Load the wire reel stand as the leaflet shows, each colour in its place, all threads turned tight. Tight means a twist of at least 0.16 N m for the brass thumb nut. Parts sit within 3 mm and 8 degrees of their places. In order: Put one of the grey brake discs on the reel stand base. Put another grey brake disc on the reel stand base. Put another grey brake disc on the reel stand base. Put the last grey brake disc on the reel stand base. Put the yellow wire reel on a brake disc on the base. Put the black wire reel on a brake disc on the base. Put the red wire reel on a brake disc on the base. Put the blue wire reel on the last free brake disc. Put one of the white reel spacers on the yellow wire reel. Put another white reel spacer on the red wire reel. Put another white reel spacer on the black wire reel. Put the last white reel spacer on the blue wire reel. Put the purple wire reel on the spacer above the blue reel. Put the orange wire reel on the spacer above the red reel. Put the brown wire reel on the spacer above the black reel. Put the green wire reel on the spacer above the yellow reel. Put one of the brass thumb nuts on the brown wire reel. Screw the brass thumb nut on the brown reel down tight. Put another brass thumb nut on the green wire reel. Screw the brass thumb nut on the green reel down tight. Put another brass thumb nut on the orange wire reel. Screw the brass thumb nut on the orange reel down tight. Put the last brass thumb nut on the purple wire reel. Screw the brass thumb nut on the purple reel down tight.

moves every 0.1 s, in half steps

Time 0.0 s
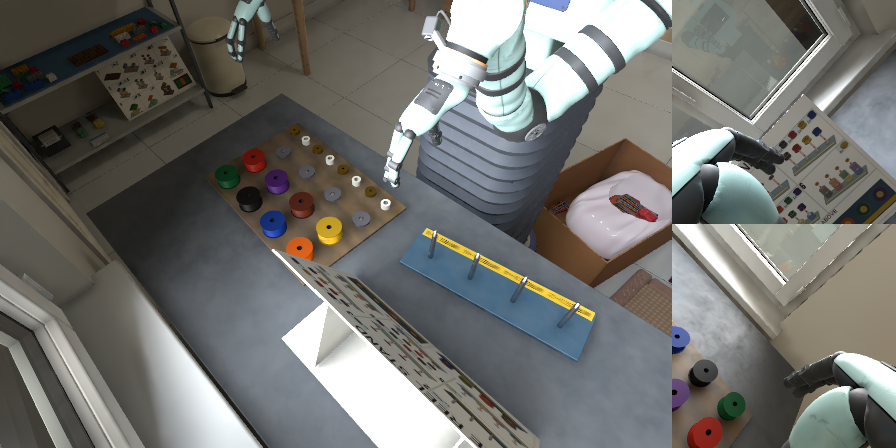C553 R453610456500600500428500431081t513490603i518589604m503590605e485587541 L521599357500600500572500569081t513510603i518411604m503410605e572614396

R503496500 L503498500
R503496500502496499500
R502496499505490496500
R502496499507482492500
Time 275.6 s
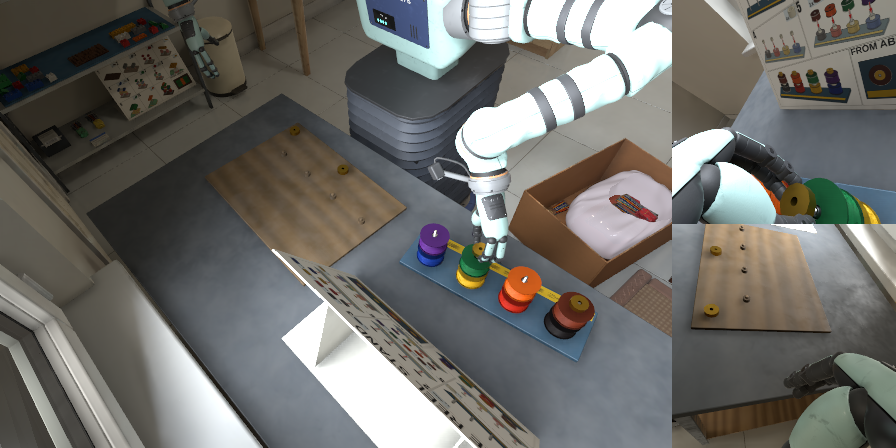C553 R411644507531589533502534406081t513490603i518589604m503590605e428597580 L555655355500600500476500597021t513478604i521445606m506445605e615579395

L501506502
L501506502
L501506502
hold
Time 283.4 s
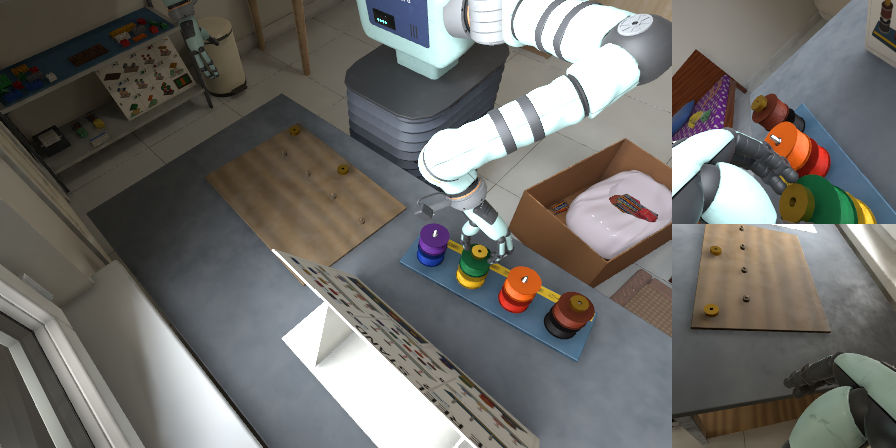C553 R411644507531589533502534406081t513490603i518589604m503590605e428596580 L555657356499600500410500544033t513484605i520438606m506437605e598581385

L500498503500400500500
L500498503502400499500
L498496501502402499500
L498498501500402500500
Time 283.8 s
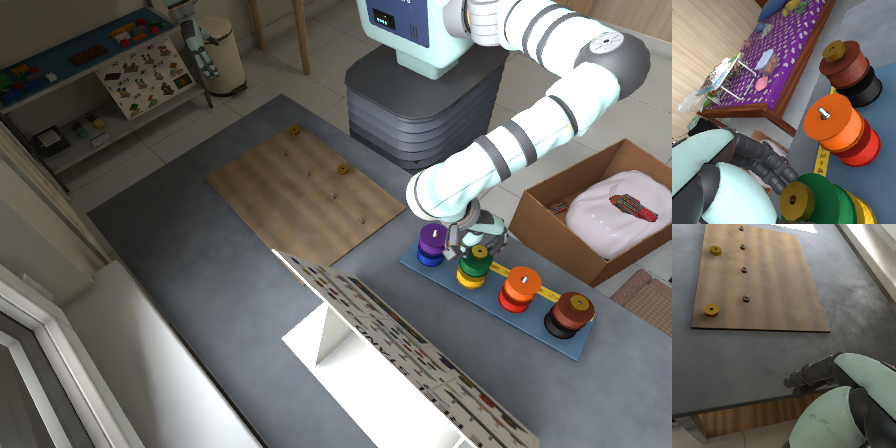C553 R411644507531589533502534406081t513490603i518589604m503590605e428596580 L554657356500600500405500469033t513484605i520438606m506437605e590585382

L500498500500404500500
L502498499500404500500
L503498500500404500500
L503498500498404501500t500498500i500503500m500501500
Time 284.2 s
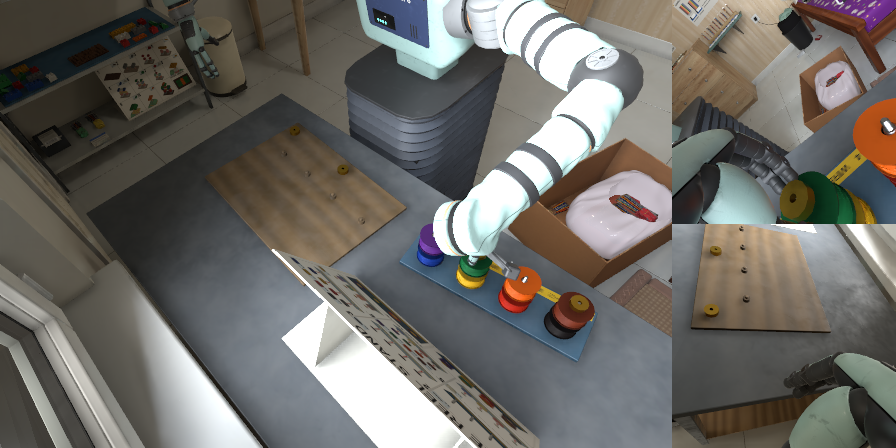C553 R411644507531589533502534406081t513490603i518589604m503590605e428596580 L554657355500600500452500412033t513484605i520438606m506437605e591590381

L503496500498432501500t500495500i500507500m500505500
L503496500501472502500t500495500
Lt500495500i500506500m500505500
Li500503499
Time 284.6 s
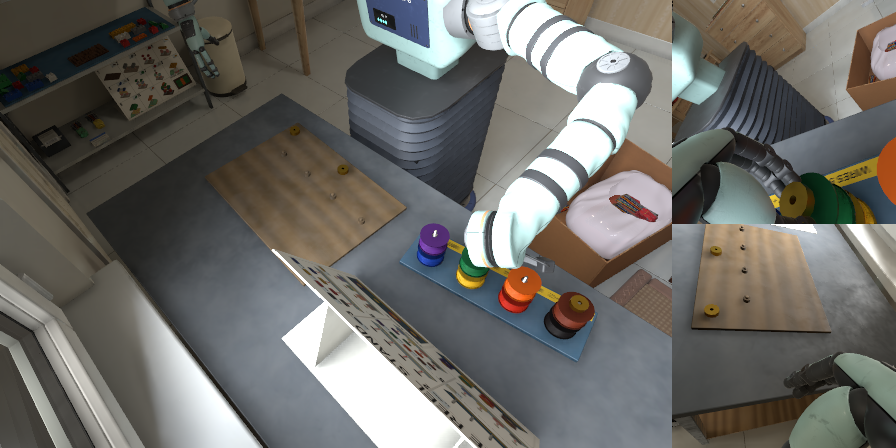C553 R411644507531589533502534406081t513490603i518589604m503590605e428596580 L554657355500600500482500402024t513479605i520443606m506442605e595592382

Lt500497499i499504499m500501499
Lt500493498i499506498m499503499
Lt500489497i499508498m499504498
L501498502500530500500
L501498504498572501500t501492498i499508498m500503499e466484491
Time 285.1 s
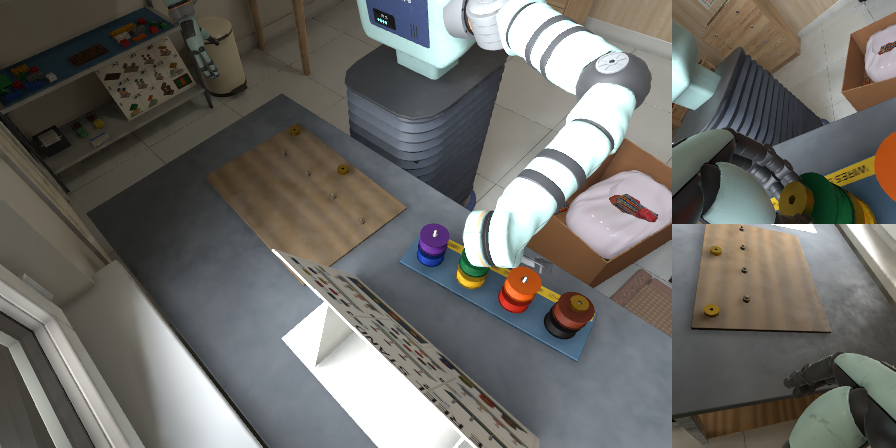C553 R411644507531589533502534406081t513490603i518589604m503590605e428596580 L554657355500600500472500404020t512477604i521444606m505445604e593591382

L501496504497594500500
L502496503499600498500t501490498i498509498m500503499
L502496503499600498500t501489497m500504499
L502498503499598498500t501488497i498510498
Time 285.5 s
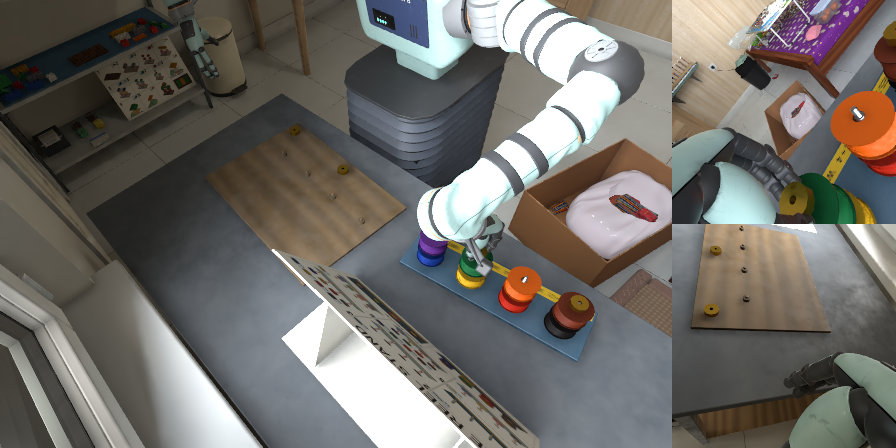C553 R411644507531589533502534406081t513490603i518589604m503590605e428596580 L554657356500600500415499448020t513477604i520444606m505445604e590586382

L503498500500598500500
L503496500500598500500
L503496500500598500500
L503498500500598500500
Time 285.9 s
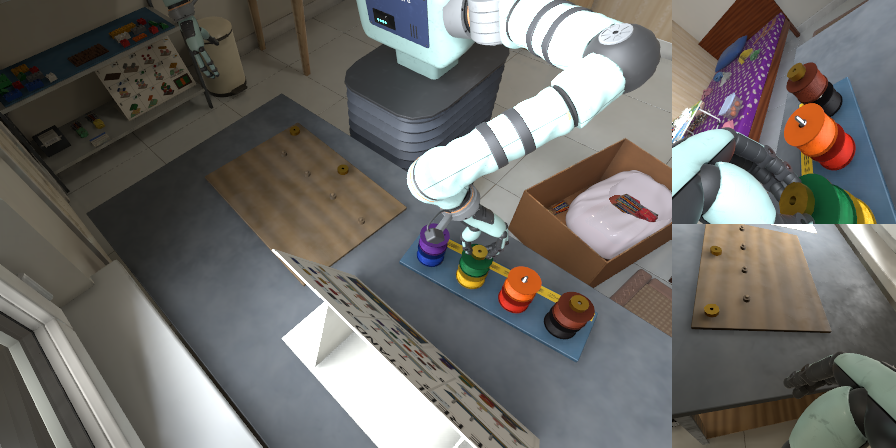C553 R411644507531589533502534406081t513490603i518589604m503590605e428596580 L554657356500600500402500521020t513477604i520444606m505445605e594582384

L503498500500598500500t501489497i499509497m500503499
L503498500500598500500t501490497i500508497m500502499
L504498499500596500500
L503498500500596500500t501489497i499508498
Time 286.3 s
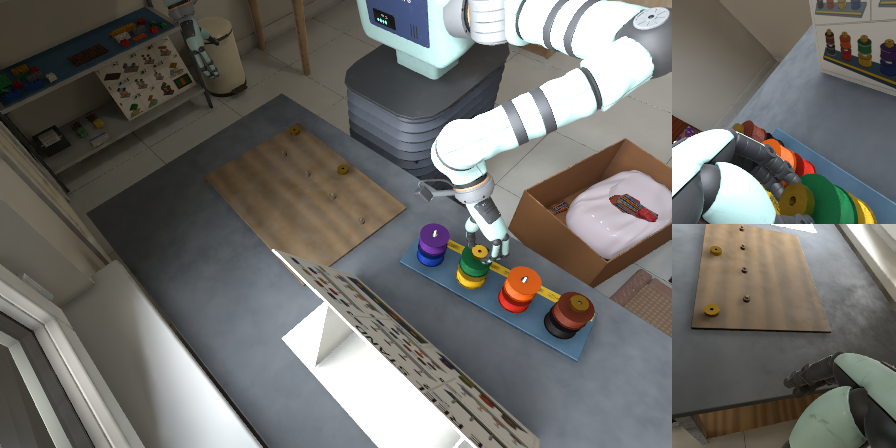C553 R411644507531589533502534406081t513490603i518589604m503590605e428597580 L555658356500600500444500583020t512478604i521445605m505446604e607580390

L502496499500598500500t502487497m500503499
L503496498501598502500
L504498499501596502500i499509498
L503498500501596502500
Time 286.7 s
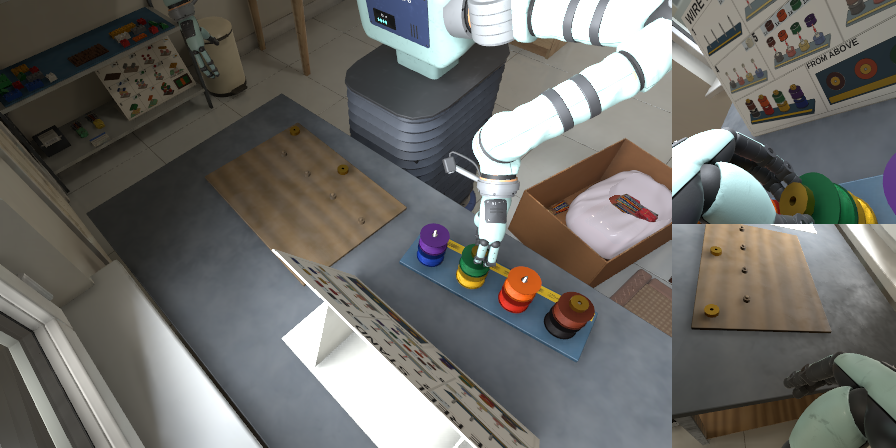C553 R411644507531589533502534406081t513490603i518589604m503590605e428597580 L555658355501600500517500599019t513477604i520444606m505446604e622579400

L502498499501592502500e536502535
L502498499502586503500
L502498499501570504500t501493498i499506498m500502499
L502496499500536503500t501499500i500501500m500501500
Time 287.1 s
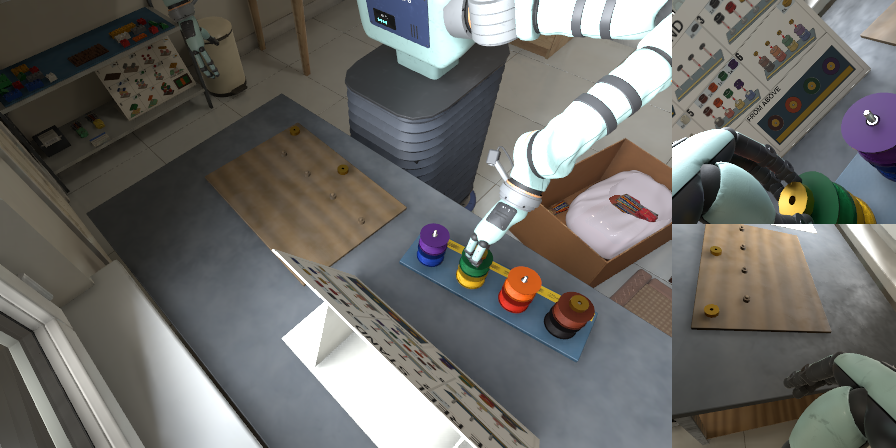C553 R411644507531589533502534406081t513490603i518589604m503590605e428597579 L555658355500600500573500568020t512477604i521444606m505445604e627579406

L502496499500498500500t500501500i500499500m500499500
L501498502502456499500t500501500i500498500m500498500
L502498503500428500500t500501500i500498500m500497500
L501496502498414501500t500502500i500497500m500497500
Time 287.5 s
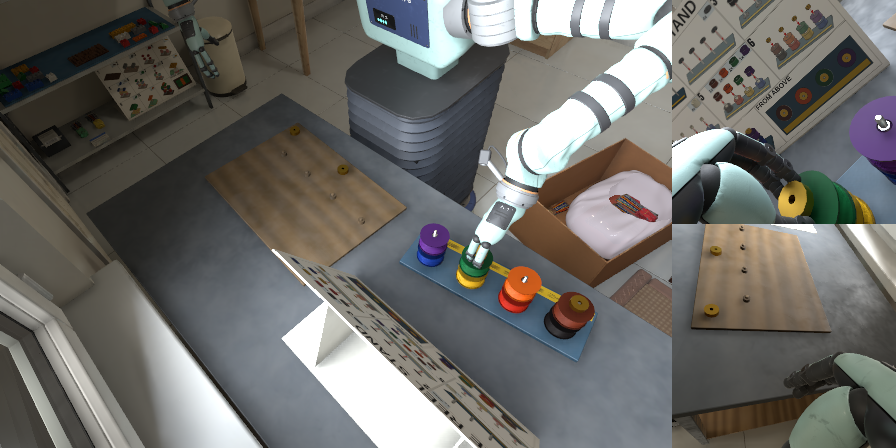C553 R411644507531589533502534406081t513490603i518589604m503590605e428597579 L555658355501600501553499585024t512479604i521442606m505443605e626579405

L500496500498404501500t500506500i499494500m500494500
L500496500497400500500t500505500i499495499
L501496502499400498500t500503500i499498499m500497500
L500496503500400500500
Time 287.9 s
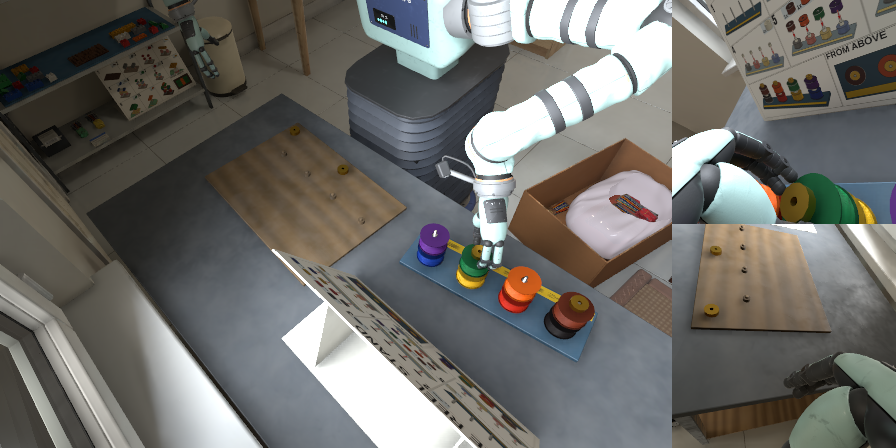C553 R411644507531589533502534406081t513490603i518589604m503590605e428597579 L555658355499600501482499598034t512484604i520437605m505438605e617580396

L500498503499400498500
L500498503499400498500
L500496503500400497500
L500496503500400497500e429506468
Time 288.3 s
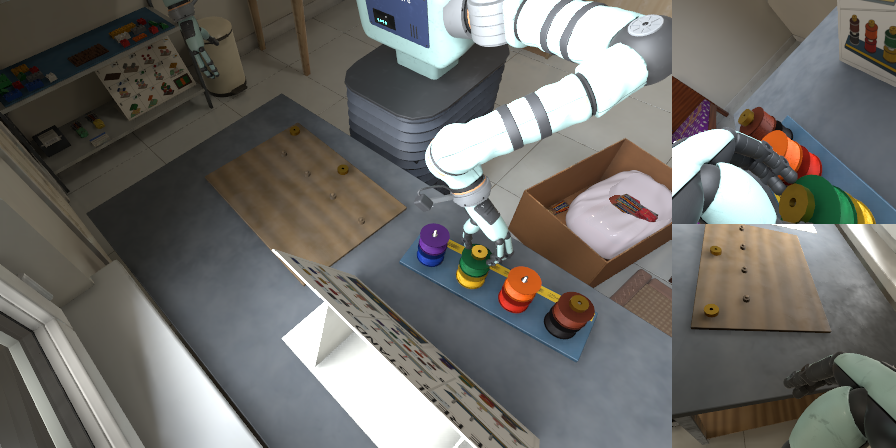C553 R411644507531589533502534406081t513490603i518589604m503590605e428597580 L555657355499600500419499559034t512484604i520437605m505438605e602582386

L498498504500400500500
L500496503500400500500
L501498502502400499500
L498498501502402499500
